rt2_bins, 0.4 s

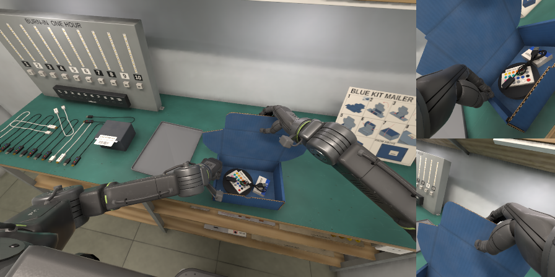R 547 -61 1074, 27 52 -81, 88 21 43, 25, tips 13 21 104, 18 58 106, 4 60 105, -11 58 102, -23 61 92. L 444 53 891, 12 -10 -99, -96 26 -14, 0, tips 12 -43 101, 18 -39 104, 4 -41 103, -11 -42 102, -23 -44 92. Base. Head 12 50. Camera 128 16 1477, 63 13 -77, 21 -98 0

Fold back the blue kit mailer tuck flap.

0 128 128 128 128 128 128 225 128 132 128 128 122 128 128 123 128 128 123 128 128 123 128 128 128 128 128 128 128 255 128 128 129 128 128 128 128 128 128 128 128 128 128 128 128 128 128 128 128 128
